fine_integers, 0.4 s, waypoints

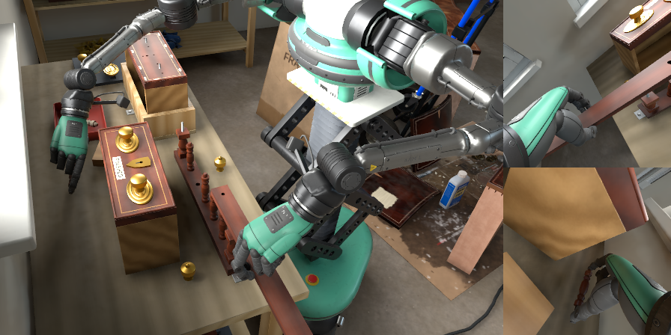R 707 -112 30, 29 -8 -95, 34 94 3, 64, tips 14 -8 124, 15 96 126, 6 45 63, -10 43 56, -22 42 51. L 536 407 153, 1 1 -100, -98 18 -1, 29, tips 15 -24 124, 23 -68 125, 6 -68 126, -10 -43 56, -22 -42 51. Camera 838 775 773, -45 -61 -65, -83 55 6
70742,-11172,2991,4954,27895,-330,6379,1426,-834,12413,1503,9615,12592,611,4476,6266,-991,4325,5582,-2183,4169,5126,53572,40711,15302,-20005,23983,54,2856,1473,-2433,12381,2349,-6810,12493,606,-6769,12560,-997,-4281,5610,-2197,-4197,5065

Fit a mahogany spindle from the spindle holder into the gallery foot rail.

70724,-11219,1299,4978,27878,-159,4860,1424,51,12642,1562,8723,12737,611,4427,6291,-1004,4267,5599,-2107,4096,5132,53558,40691,15362,-20002,23981,58,1363,1551,-4520,11748,2263,-6002,12293,561,-5584,12091,-1008,-4304,5606,-2161,-4198,5055
